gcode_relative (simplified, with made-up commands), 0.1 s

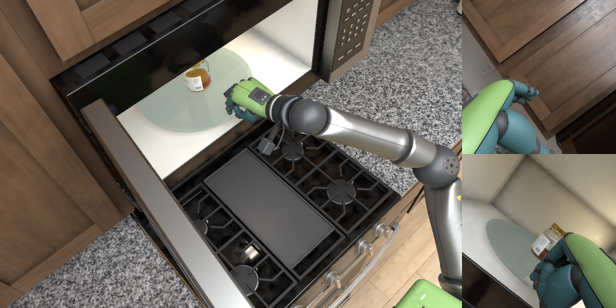R 682 5 585, 55 20 -81, 76 29 58, 0, tips 21 44 80, 18 45 123, 6 44 74, -10 40 66, -22 39 60. L 297 417 544, 84 -52 17, -49 -86 -15, 96, tips 15 12 123, 21 -106 124, 4 -106 125, -13 -107 122, -28 -104 102. Camera 115 267 1328, 51 -22 -83, -52 -85 -9

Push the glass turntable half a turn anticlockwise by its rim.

T1 G91 G1 X1.2 Y15.2 Z3.6 A0.1 B-0.2 C1.2 S0.0
T1 M100 (index) -0.1 1.2 1.1
